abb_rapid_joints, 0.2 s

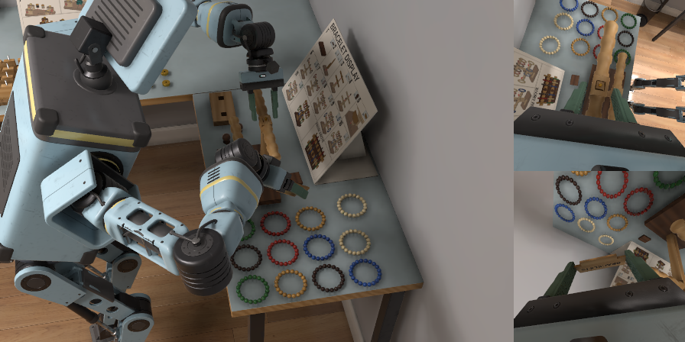R joints 148 61 -116 134 -116 66 -140, 493 -244 236, 63 7 -77, -51 79 -34, 89. L joints 116 30 -81 92 -71 72 -36, 520 24 231, -6 -54 -84, -99 11 0, 46. Torso joints 418. Base. Camera 92 -1253 1481, 21 64 -74, 96 -29 1
T_ROB_R: MoveAbsJ [147.6,61.4,-116.5,134.3,-115.6,65.8,-139.7], vmax, fine, tool0;
T_ROB_R: g_MoveTo 88.8;
T_ROB_L: MoveAbsJ [115.6,29.9,-80.9,92.0,-70.7,71.5,-35.6], vmax, fine, tool0;
T_ROB_L: g_MoveTo 45.7;
Set_torso [417.7];
Set_base [0.0,0.0,0.0];

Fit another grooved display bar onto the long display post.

T_ROB_R: MoveAbsJ [147.4,61.3,-116.5,134.3,-115.7,65.8,-139.6], vmax, fine, tool0;
T_ROB_R: g_MoveTo 80.2;
T_ROB_L: MoveAbsJ [118.0,35.7,-80.8,94.0,-68.3,73.5,-35.7], vmax, fine, tool0;
